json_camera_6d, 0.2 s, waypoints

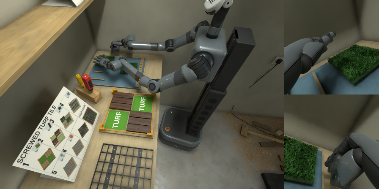R -282 -413 1372, -47 62 63, -84 -54 -10, 0, tips 23 43 81, 23 47 124, 6 44 75, -13 40 67. L -316 -257 1249, -20 14 97, 84 54 9, 30, tips 66 -98 76, 33 -140 100, 6 -151 104, -21 -138 103. Base. Camera 1726, 0 -63 -77
{"right": {"position": [-0.282, -0.413, 1.372], "rotation": [-0.277, 0.576, -0.769, -0.837, -0.538, -0.102], "gripper": 0.000, "thumb": [0.023, 0.043, 0.081], "index": [0.023, 0.047, 0.124], "middle": [0.006, 0.044, 0.075], "ring": [-0.013, 0.040, 0.067]}, "left": {"position": [-0.316, -0.257, 1.249], "rotation": [0.511, -0.830, 0.221, 0.836, 0.540, 0.094], "gripper": 0.030, "thumb": [0.066, -0.098, 0.076], "index": [0.033, -0.140, 0.100], "middle": [0.006, -0.151, 0.104], "ring": [-0.021, -0.138, 0.103]}, "base": [0.000, 0.000, 0.000]}

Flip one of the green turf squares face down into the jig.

{"right": {"position": [-0.282, -0.413, 1.372], "rotation": [-0.277, 0.576, -0.769, -0.837, -0.538, -0.102], "gripper": 0.000, "thumb": [0.023, 0.044, 0.081], "index": [0.023, 0.048, 0.123], "middle": [0.006, 0.044, 0.075], "ring": [-0.013, 0.040, 0.067]}, "left": {"position": [-0.316, -0.257, 1.249], "rotation": [0.511, -0.830, 0.222, 0.836, 0.540, 0.093], "gripper": 0.011, "thumb": [0.059, -0.085, 0.086], "index": [0.029, -0.101, 0.125], "middle": [0.006, -0.104, 0.126], "ring": [-0.018, -0.111, 0.118]}, "base": [0.000, 0.000, 0.000]}
